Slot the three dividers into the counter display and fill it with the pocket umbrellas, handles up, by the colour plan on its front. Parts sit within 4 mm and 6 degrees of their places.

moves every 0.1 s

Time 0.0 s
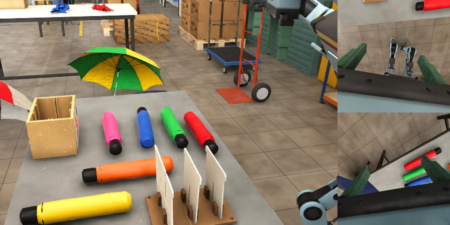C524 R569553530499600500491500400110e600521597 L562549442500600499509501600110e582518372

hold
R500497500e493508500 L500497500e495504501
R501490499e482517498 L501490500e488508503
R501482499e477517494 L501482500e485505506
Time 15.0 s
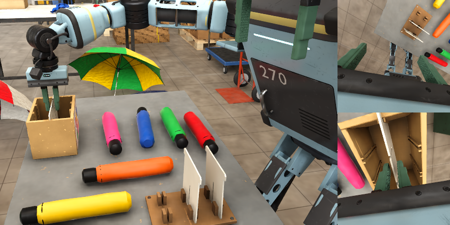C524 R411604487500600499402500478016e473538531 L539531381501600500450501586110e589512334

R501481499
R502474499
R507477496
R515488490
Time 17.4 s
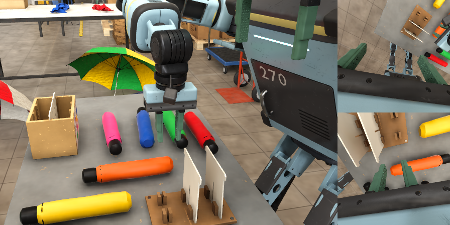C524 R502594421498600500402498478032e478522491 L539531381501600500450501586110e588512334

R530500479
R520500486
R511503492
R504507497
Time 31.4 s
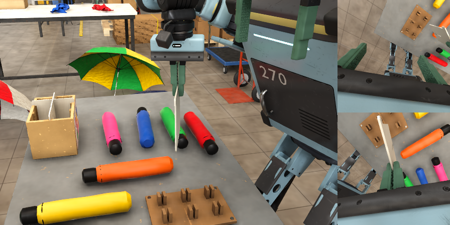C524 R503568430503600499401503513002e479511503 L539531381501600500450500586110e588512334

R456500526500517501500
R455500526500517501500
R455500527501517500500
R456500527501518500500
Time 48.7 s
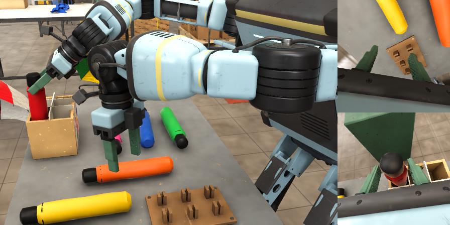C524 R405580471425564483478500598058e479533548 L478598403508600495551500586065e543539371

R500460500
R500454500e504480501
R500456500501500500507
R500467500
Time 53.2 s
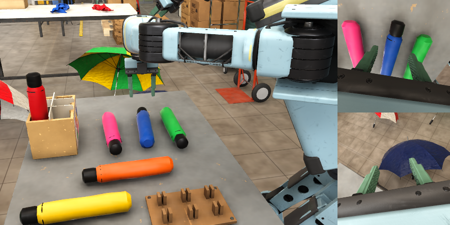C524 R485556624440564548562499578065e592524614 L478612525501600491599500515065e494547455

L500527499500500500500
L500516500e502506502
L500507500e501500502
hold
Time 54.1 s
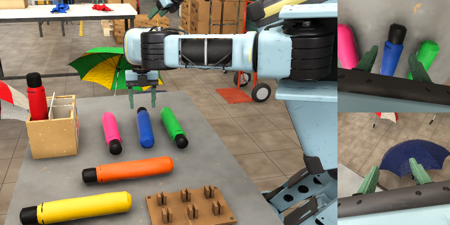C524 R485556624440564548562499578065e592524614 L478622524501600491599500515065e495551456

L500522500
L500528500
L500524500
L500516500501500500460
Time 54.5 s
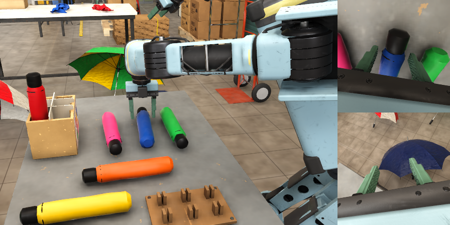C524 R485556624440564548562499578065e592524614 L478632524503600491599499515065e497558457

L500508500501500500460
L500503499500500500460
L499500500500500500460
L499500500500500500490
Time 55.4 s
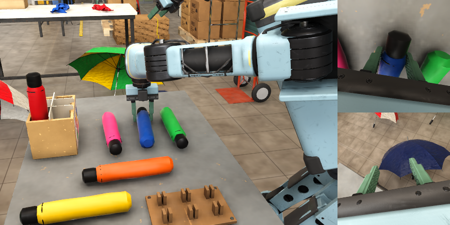C524 R485556624440564548562499578065e592524614 L478634524502600492599499515048e497559457

L500484500
L499469500501499501500e492480494
L499457501502496504500e490472490
L499449501504493508500e489468485
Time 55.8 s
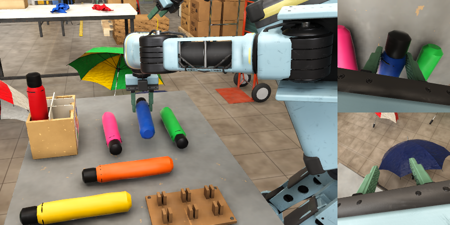C524 R485556624440564548562499578065e592524614 L477622524499600494598502517048e493551454

L498446502507491510500e490466482
L497445502508489511500e492467483
L497445502508489512500e495468485
L497446501507489512500e498468489
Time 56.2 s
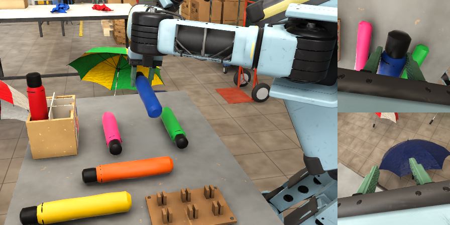C524 R485556624440564548562499578065e592524614 L476598525482598505593516534048e490537446

L497444501508489512500e501465491
L497445501508489512500e503467493
L497444502508489512500e505469495
L497447501507489512500e507470497
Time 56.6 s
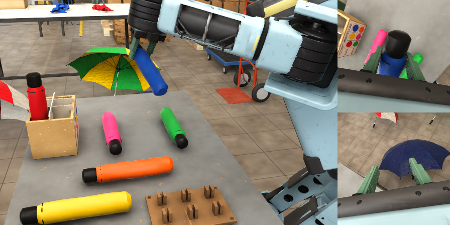C524 R485556624440564548562499578065e592524614 L475574526462592512581527552048e491523442

L496446501508489513500e508471498
L497454500508489512500e508475498
L495464499508488512500e508479500
L488478496508488512500
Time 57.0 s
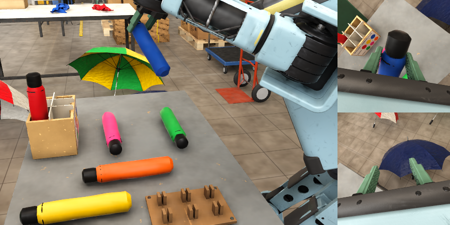C524 R485556624440564548562499578065e592524614 L473554526443581515565533569048e494511441

L479489494508489513500
L468495490508489513500
L460497486508489512500
L456498484508489512500
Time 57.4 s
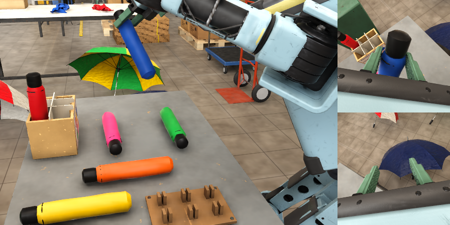C524 R485556624440564548562499578065e592524614 L460551522426566514545534583048e493511438

L454497483508489512500e495506491
L454497484508489512500e496506494
L453496483508489512500e496507495
L454497483508489512500e496509498
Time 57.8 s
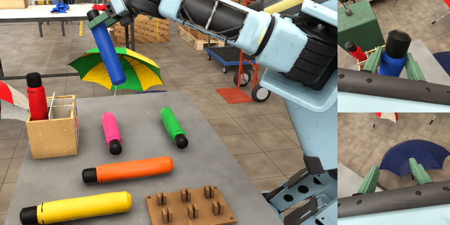C524 R485556624440564548562499578065e592524614 L439550515413549507524529593048e491515434

L454497483508488513500e497510501
L454497482508488513500
L456496483508489512500
L456497483508489512500
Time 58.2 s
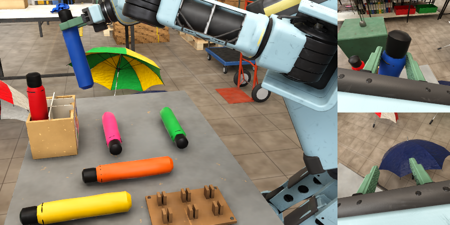C524 R485556624440564548562499578065e592524614 L419548507405531496502519598048e489520435

L456497483508489513500
L460497484508489513500e501516516
L468497486508490511500e502514518
L478497491506492509500e503513518
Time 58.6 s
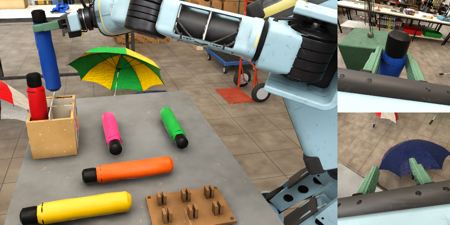C524 R485556624440564548562499578065e592524614 L401547500403515483484505599048e489528441

L487498494504495506500
L495499497502497503500
L499500499
hold
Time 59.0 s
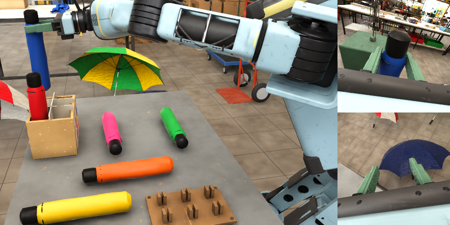C524 R485556624440564548562499578065e592524614 L397547498403510478478500598048e490530445

hold
L500503501
L501507501500500501500
L501511500
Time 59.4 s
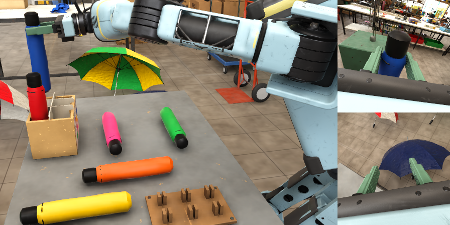C524 R485556624440564548562499578065e592524614 L397549499403509478478500598048e490531445

L500513500500500501500
L500516500
L501519500
L500523500
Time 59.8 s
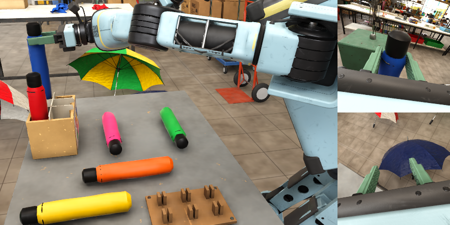C524 R485556624440564548562499578065e592524614 L397557499403508478478500598048e490536446

L500528500e501513505
L500534500
L501536500
L500537500
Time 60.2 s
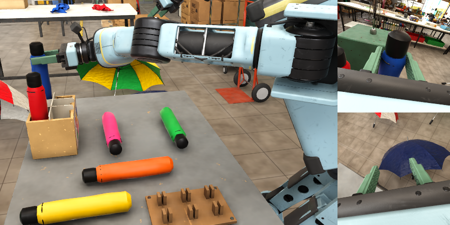C524 R485556624440564548562499578065e592524614 L397572499403508478478500598048e490544448

L500534500
L501528500
L501520500
L500512500
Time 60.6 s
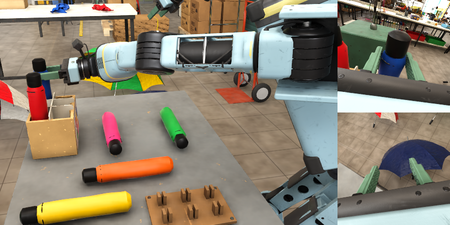C524 R485556624440564548562499578065e592524614 L398583499403509478478500598048e492552451

L500507500500500500510
L500503500
hold
hold
L500501500
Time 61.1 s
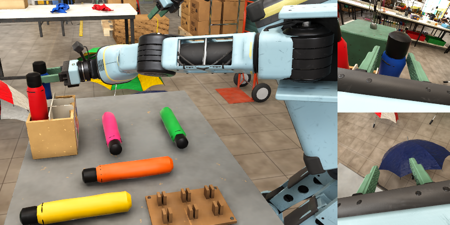C524 R485556624440564548562499578065e592524614 L398585499403508478478500598058e493554451

hold
hold
hold
L500493500e498492499
L500483500e496485496
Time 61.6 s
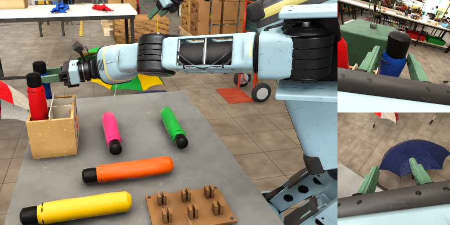C524 R485556624440564548562499578065e592524614 L398584499403508478478500598058e493552451

L500469499e494478492
L501459500e494474490
L500458499e496473490
L500466497500500498500
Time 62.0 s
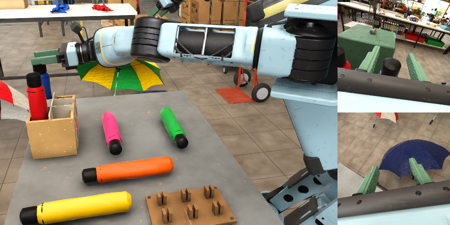C524 R485556624440564548562499578065e592524614 L398568498403508478478500598058e490542447

L502480489501500493500
L504493480503500488500
L506500467504500485500
L508504458504499482500
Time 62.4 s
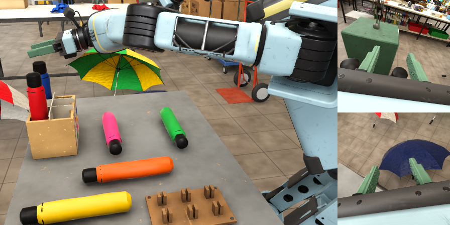C524 R485556624440564548562499578065e592524614 L400563490405525479478500598058e487534434

L509505453504499482500e495484449
L510505451505500481500e499486445
L511505450505500481500e502489447
L511504450505499481500
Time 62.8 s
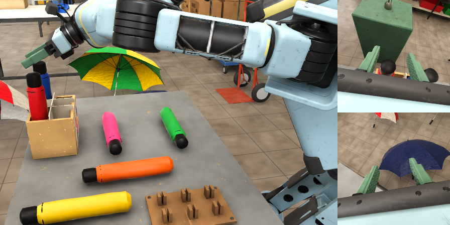C524 R485555624440564548562499578065e592524614 L404565469416551481478499598058e486528411

L512506449504499481500
L512505450504500481500
L512504450504500480500
L513503450505500480500e512498465
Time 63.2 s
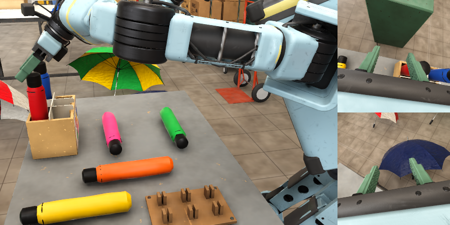C524 R485556624440564548562499578065e592524614 L410566447434574485477500597058e490527392

L513504450505499481500e513497468
L513504450504499482500
L513506450504500481500
L513508451504500481500
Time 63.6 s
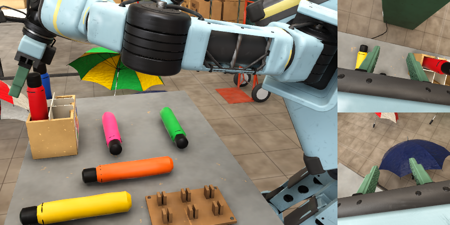C524 R485556624440564548562499578065e592524614 L415568425458590490477500597058e495527379

L513518453504499482500
L512527456504499483500
L511536460503500483500
L510541465503500484500e501511496
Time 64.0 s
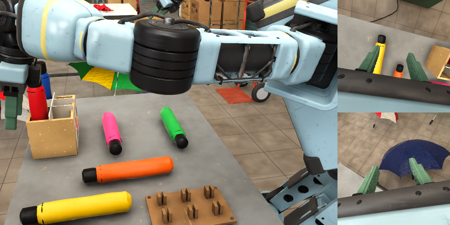C524 R485556624440564548562499578065e592524614 L421579405483599496477500597058e498532372

L508545473503500486500
L507548480503499489500
L504551490501500493500
L501550496
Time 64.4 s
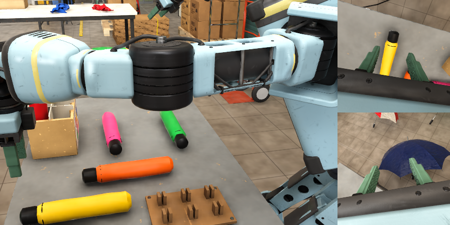C524 R485556624440564548562499578065e592524614 L424600396500600500476500597058e497540373

L500547500500500500500
L500542500
L500531500e498510504
L500520500
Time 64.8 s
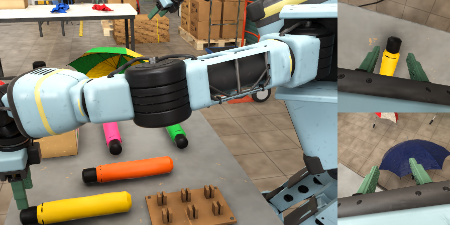C524 R485556624440564548562499578065e592524614 L424619396501600500476500597058e496547375

L499508500
hold
hold
hold
L501506500
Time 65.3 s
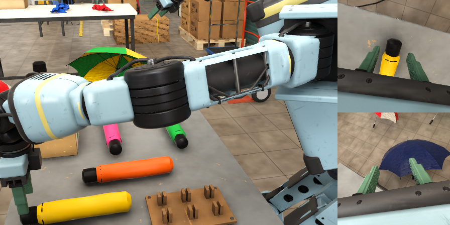C524 R485556624440564548562499578065e592524614 L424621396501600500476500597058e496548376

L501513500
L501522500500500501500
L500528501
L500525500
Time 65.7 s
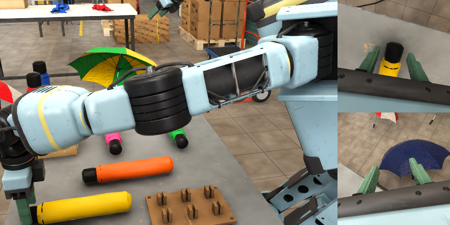C524 R485556624440564548562499578065e592524614 L424630396500600500476500597058e496552377

L500515500500500500460
L500508500500500500460
L500503500500500500460
L500501500500500500490
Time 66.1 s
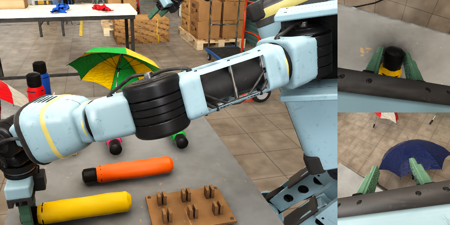C524 R485556624440564548562499578065e592524614 L424634396500600500476500597042e495554379

L500501500500500500490
L500501500500500500490
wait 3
L500494500
L500485501
L499469503499500502500e504482490
L498456507499500505500e507476485
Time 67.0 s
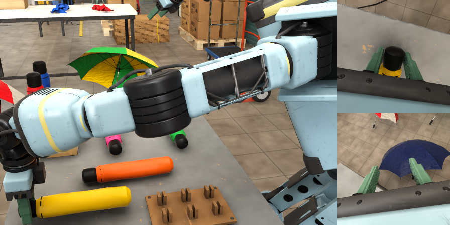C524 R485556624440564548562499578065e592524614 L424627397498600499476500597042e496550376

L497450515498499510500e507476484
L496451522497500513500
L496454528496500514500
L497455533497500513500
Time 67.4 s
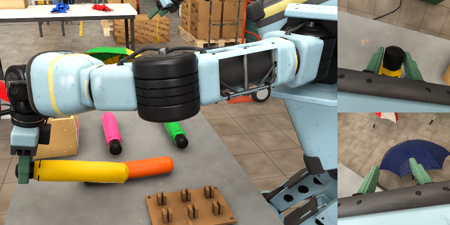C524 R485556624440564548562499578065e592524614 L422606406478597494476500597042e499541370

L499456535497500513500
L499458536497500513500e497484506
L500458537497500513500e494483511
L501458538497501512500e494484512
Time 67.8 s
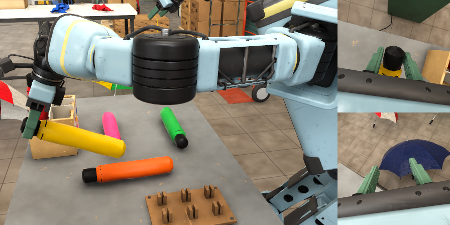C524 R485556624440564548562499578065e592524614 L421587421458590490476500597042e498535372

L501459538497501512500e492485516
L501460537497500512500e491486519
L501458537497500513500e492482521
L502458537497500513500
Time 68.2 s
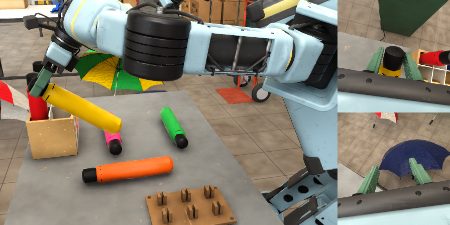C524 R485555624440564548562499578065e592524614 L422569438441579486477500597042e495528380

L502458537497500513500
L501458538497500513500
L501459539496500514500
L500462540496500515500e494482535
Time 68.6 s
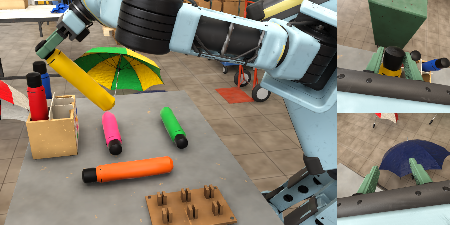C524 R485556624440564548562499578065e592524614 L422551455425564482477500597042e491521393

L499471541496500516500e495486536
L497481541496500517500e495492538
L495490538496500518500e495499537
L493492535496501518500e496501536
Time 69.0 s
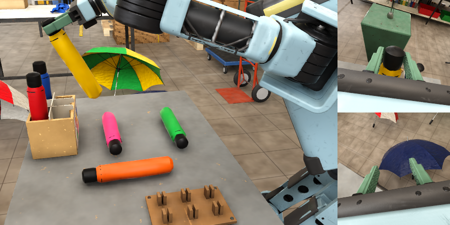C524 R485556624440564548562499578065e592524614 L421542472411541479476499597042e489517409

L490495530495501518500e497504533
L487496525495501518500e498506529
L483497520495500517500e499508526
L480496514496500516500e499509523
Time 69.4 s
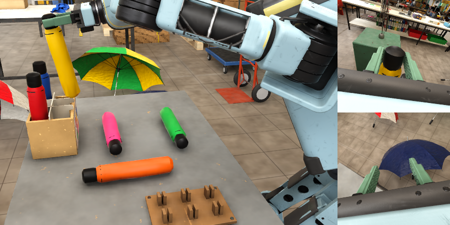C524 R485556624440564548562499578065e592524614 L415540484403513477477500597042e488519423

L479497508497500511500e500507515
L480498502498500506500
L484499498
L489502497
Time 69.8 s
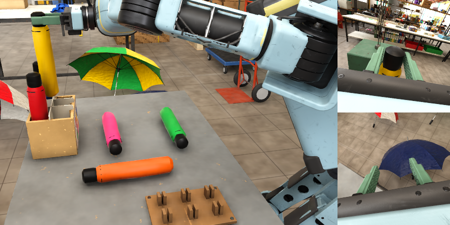C524 R485556624440564548562499578065e592524614 L406539486403501477477500597042e488522428

L494499498
hold
hold
L500500499500500501500
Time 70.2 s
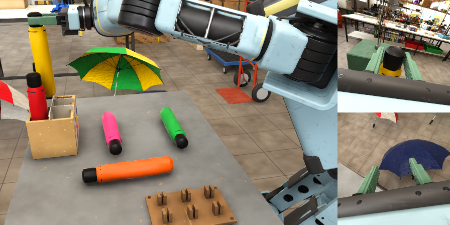C524 R485556624440564548562499578065e592524614 L405539486403501477477500597042e488523428

hold
L499500499
L497500499
L494503498500501501500
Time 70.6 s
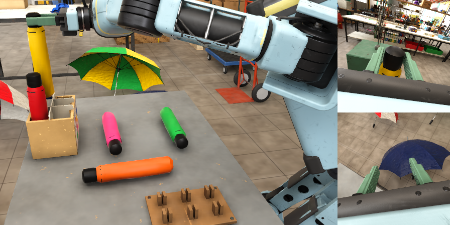C524 R485556624440564548562499578065e592524614 L404539485403500477477500597042e488523428

L492506498
L492509497
L495510498500500501500
L497513499
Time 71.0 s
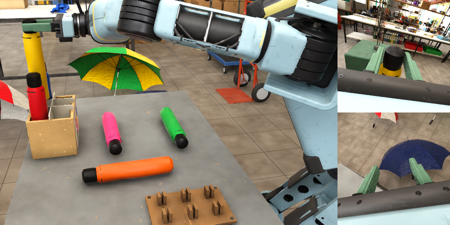C524 R485556624440564548562499578065e592524614 L401544484402499478478500598042e487526428

L499517500
L500521500e499509502
L500526500e499511504
L500531500e499514505
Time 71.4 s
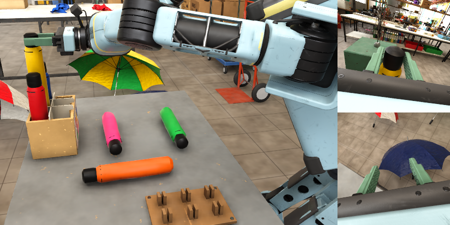C524 R485556624440564548562499578065e592524614 L401554484402499478478500598042e486531430

L500535500
L500537500
L500536500
L500531500
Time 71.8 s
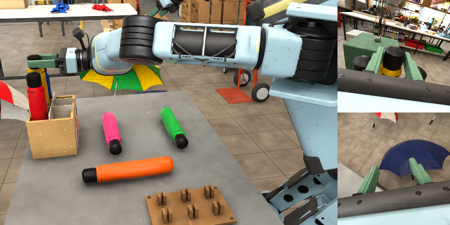C524 R485556624440564548562499578065e592524614 L401570484402499478478499598042e486540432

L501524500e501512505
L501515500
L500509501
L500505500500500500510
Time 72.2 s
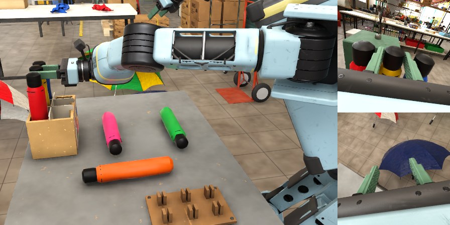C524 R485556624440564548562499578065e592524614 L401577484402499478478500598043e486544434

L500502500500500500506
hold
hold
hold
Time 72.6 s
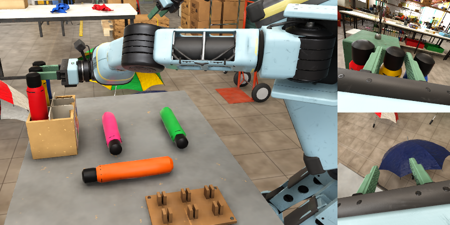C524 R485556624440564548562499578065e592524614 L401577484402499478478500598048e486545434

hold
hold
hold
L500501499
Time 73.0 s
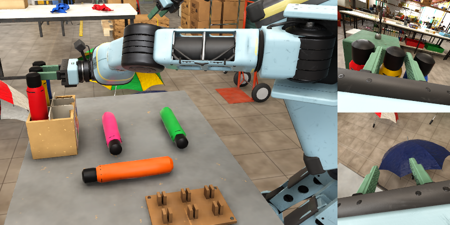C524 R485556624440564548562499578065e592524614 L401577484402499478478500598048e486545434

hold
hold
hold
L500493500
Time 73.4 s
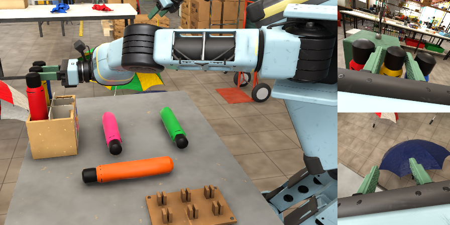C524 R485556624440564548562499578065e592524614 L401577484402499478478500598048e486545434

L500485500
L500474500
L501467500e499479494
L501472498500500498500e500478492
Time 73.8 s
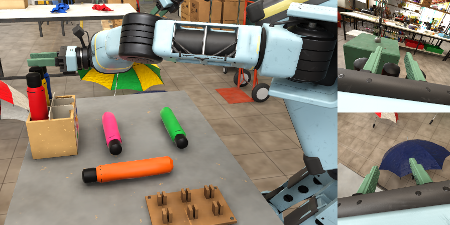C524 R485556624440564548562499578065e592524614 L401565484402499478478500598048e486539432

L503484496501500495511
L506495492503500490500
L510501487504500486500
L515504482504500483500
